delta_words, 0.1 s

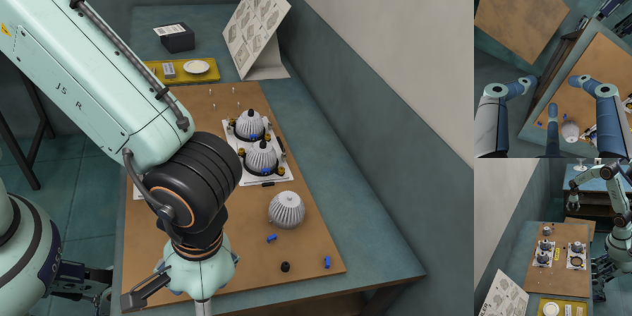R -33 487 216, -1 100 0, -19 0 98, 58, tips 0 -38 147, 32 18 147, -32 18 147. Base. Camera 637, 3 69 73, 100 -4 0

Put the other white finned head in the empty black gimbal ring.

R right 22 up 6 away 32 ccw 2 open 30t500486500i514508500m487508500
